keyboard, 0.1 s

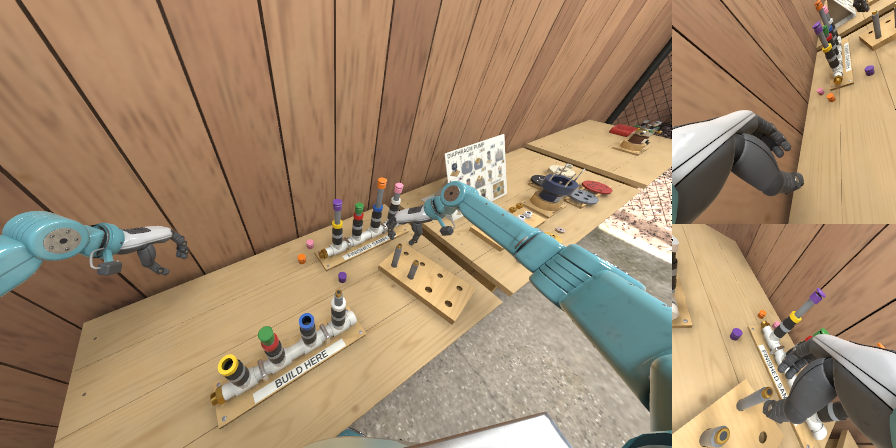R 214 528 502, 0 100 0, -86 0 50, 46, tips 15 16 124, 22 77 125, 4 77 125. L -402 444 342, 0 100 1, -30 1 -95, 36, tips 15 -21 125, 21 -72 126, 4 -73 126. Base. Camera 701, 0 68 73, 100 0 0

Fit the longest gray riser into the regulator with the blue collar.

L> x1
